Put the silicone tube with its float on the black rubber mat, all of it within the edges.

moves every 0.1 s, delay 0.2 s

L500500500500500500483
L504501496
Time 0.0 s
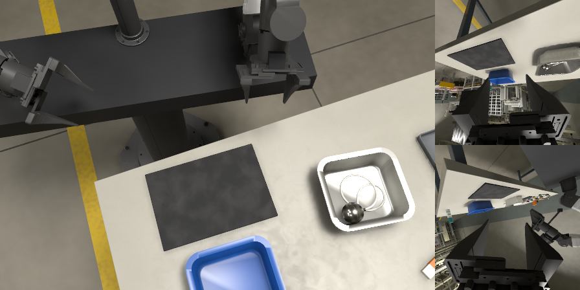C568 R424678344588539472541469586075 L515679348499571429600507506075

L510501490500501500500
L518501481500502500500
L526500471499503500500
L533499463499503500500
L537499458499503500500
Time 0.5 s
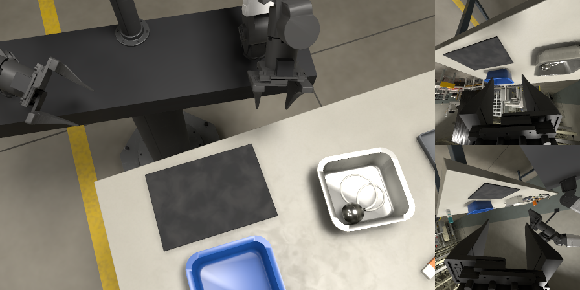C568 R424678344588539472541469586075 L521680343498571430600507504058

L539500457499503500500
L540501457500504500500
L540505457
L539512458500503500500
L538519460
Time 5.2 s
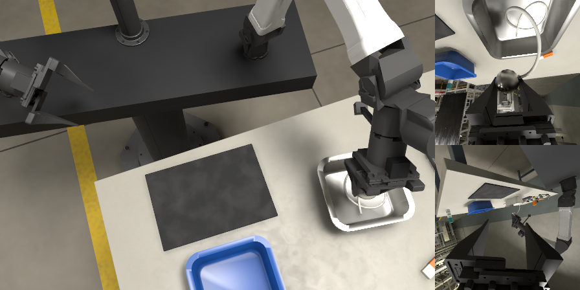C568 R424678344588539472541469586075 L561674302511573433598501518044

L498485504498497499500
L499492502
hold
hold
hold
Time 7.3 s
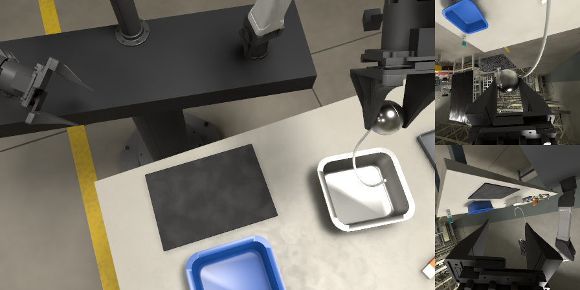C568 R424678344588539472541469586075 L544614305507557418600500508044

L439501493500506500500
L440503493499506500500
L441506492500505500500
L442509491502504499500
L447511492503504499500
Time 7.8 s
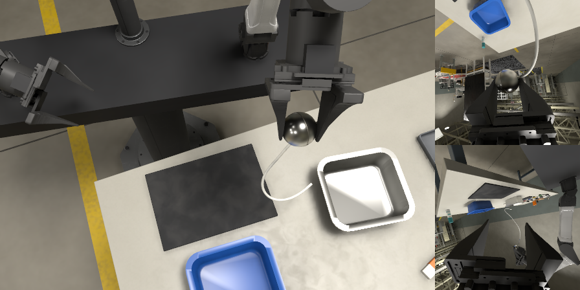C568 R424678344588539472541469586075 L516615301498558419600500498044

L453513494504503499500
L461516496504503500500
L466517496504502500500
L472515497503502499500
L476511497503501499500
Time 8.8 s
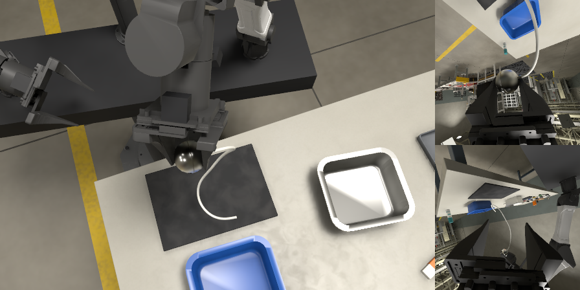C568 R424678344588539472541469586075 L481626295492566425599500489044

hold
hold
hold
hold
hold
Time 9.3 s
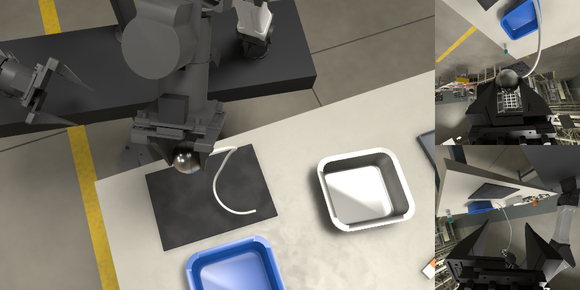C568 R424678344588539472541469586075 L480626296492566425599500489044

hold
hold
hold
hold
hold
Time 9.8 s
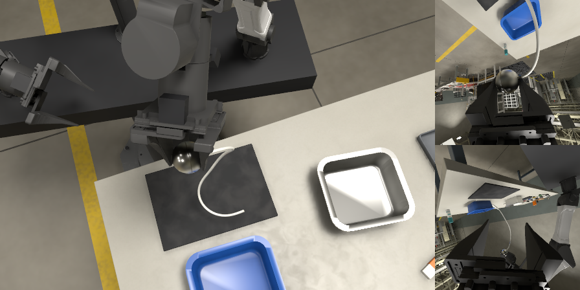C568 R424678344588539472541469586075 L480626296492566425599500489044

hold
hold
hold
hold
hold
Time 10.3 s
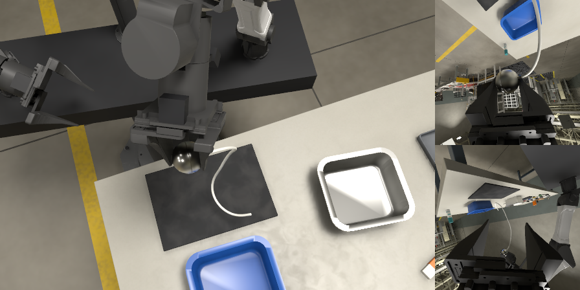C568 R424678344588539472541469586075 L480626296492566425599500489044

hold
hold
hold
hold
hold
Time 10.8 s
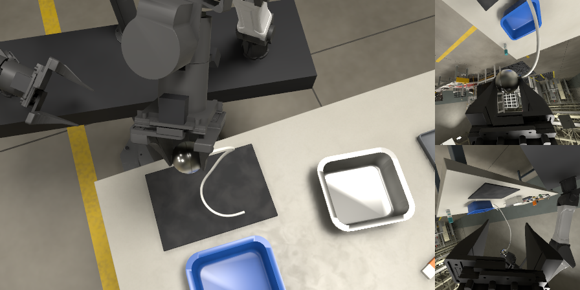C568 R424678344588539472541469586075 L480626296492566425599500489044

hold
hold
hold
hold
hold
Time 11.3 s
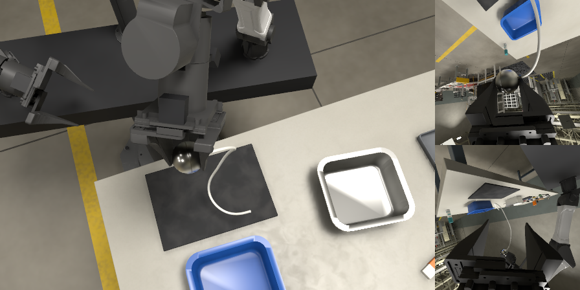C568 R424678344588539472541469586075 L480627296492566425599500489044

hold
L497509498501500500500
L493520498502500500500
L491533498503499500500
L491543499503499500500
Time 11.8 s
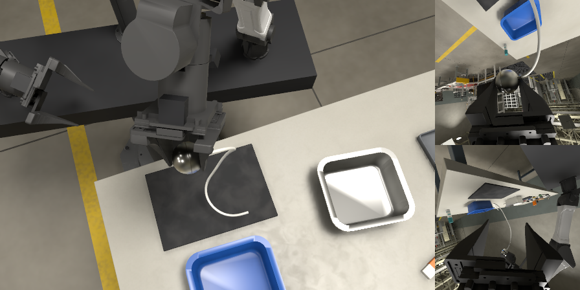C568 R424678344588539472541469586075 L480629295492567426599500488044

L494554500503499500500
L497559501502500500500
L500561500501500500500
L502563498501500500500
L501562499501500500500
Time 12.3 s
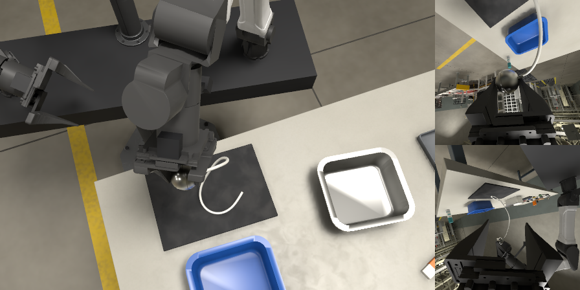C568 R424678344588539472541469586075 L477650295492571430599500489044

L500563500501500500500
L499563501502500500500
L499562501
L499563501502500500500
L500562501
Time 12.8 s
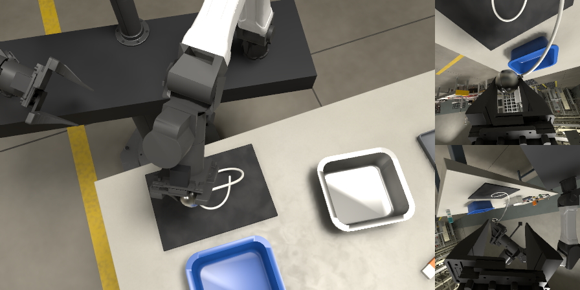C568 R424678344588539472541469586075 L477682296493573432599499489044

L499556500502500501500
L498547500
L498535500
L499525500501500500500
L499514500
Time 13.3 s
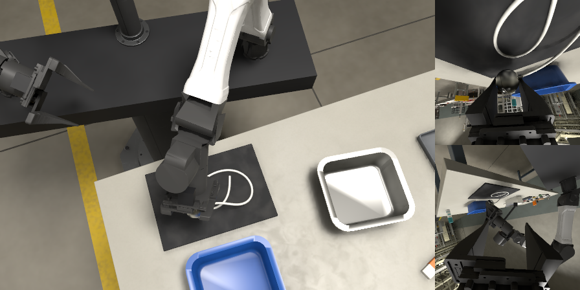C568 R424678344588539472541469586075 L477706296493575434599500489044

hold
hold
hold
L500505504503500500525
L500503504
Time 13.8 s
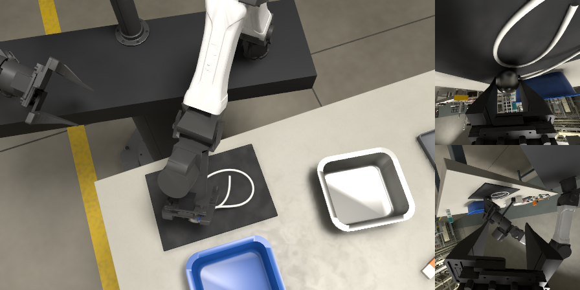C568 R424678344588539472541469586075 L477711295493574433599500489044

L500502504
L500500503
L500493504501501501500
L500483506500502501500
L501470510498503501500
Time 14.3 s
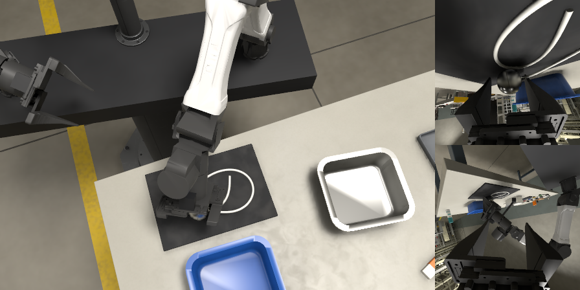C568 R424678344588539472541469586075 L477711296493575435599500489069

L503461515498504500500
L505455520498505500500
L506453525498506500500
L506455526498506501500
L505460525498506501500
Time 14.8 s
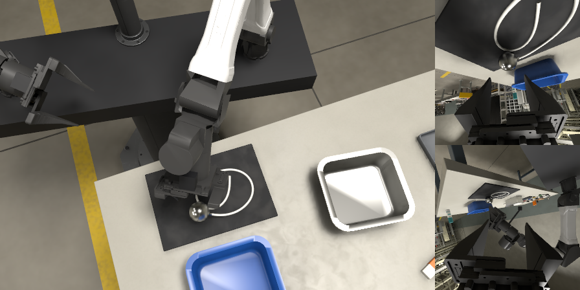C568 R424678344588539472541469586075 L478692303488573432599500483069

L504469520
L503478514499503500500
L501488508
L500494504
hold
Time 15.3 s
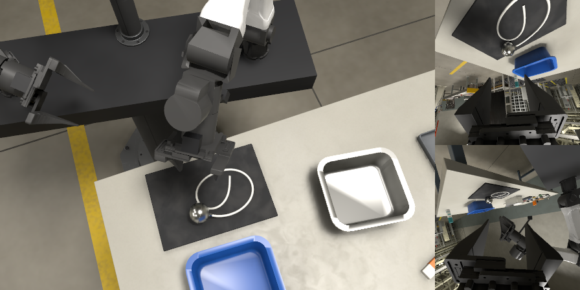C568 R424678344588539472541469586075 L480679310484571431598500478069

hold
hold
hold
hold
hold
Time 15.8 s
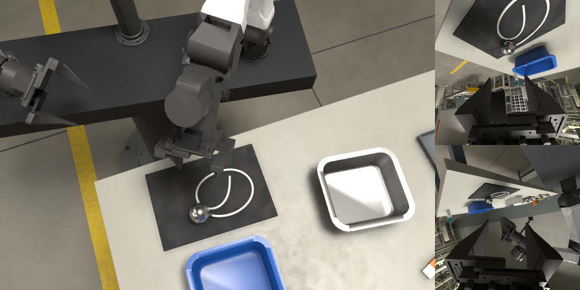C568 R424678344588539472541469586075 L480678310484570431598500478069

hold
hold
hold
hold
hold
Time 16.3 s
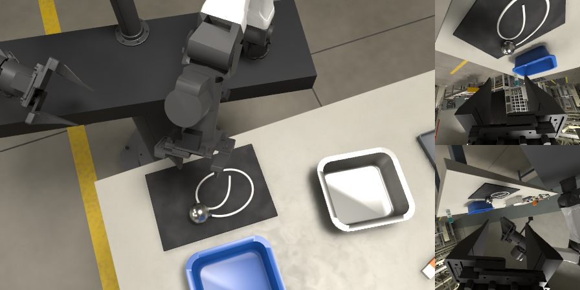C568 R424678344588539472541469586075 L480678310484570431598500478069

done
